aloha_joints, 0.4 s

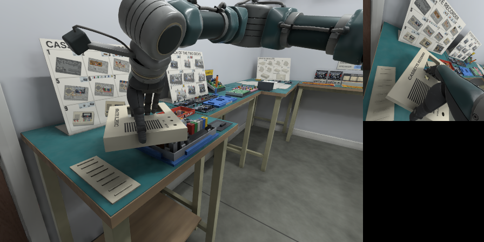R joints 101 12 -97 106 65 -103 121, 501 63 103, 3 0 -100, 87 -49 3, 96, tips 15 -15 122, 21 109 122, 4 105 125, -12 108 121, -28 101 104. Torso joints 555. Base. Camera 180 279 253, 62 -70 -34, -74 -67 3
[1.760, 0.207, -1.700, 1.857, 1.143, -1.792, 2.117, 1.00, 0.015, -0.015, 0.122, 0.021, 0.109, 0.122, 0.004, 0.105, 0.125, -0.012, 0.108, 0.121, -0.028, 0.101, 0.104, 0.555, 0.000, 0.000, 0.000]

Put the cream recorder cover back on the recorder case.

[1.856, 0.198, -1.814, 1.778, 1.325, -1.815, 2.347, 0.96, 0.014, 0.010, 0.127, 0.021, 0.095, 0.127, 0.004, 0.098, 0.126, -0.012, 0.104, 0.122, -0.028, 0.101, 0.104, 0.554, 0.000, 0.000, 0.000]
